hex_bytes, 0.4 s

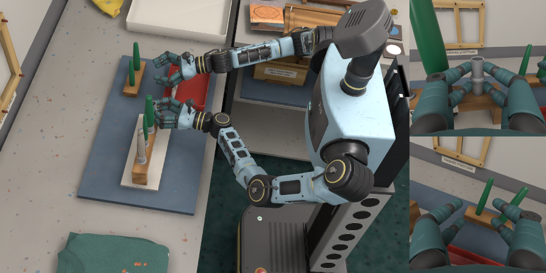R -66 1334 1233, -97 24 -4, -11 -26 96, 45, tips 19 -31 131, 19 31 131, -19 31 131, -19 -30 131. L -67 1334 1064, -97 -1 24, 24 2 97, 12, tips 19 14 130, 19 -15 131, -19 -14 131, -19 14 131. Base. Camera 1469, 6 81 59, 100 -7 0

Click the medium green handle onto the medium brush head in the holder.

7707E592161C9C1A6297C800800800800800800800800800800800800800800800800800800FFF800800800800800800800800800800800800800800800
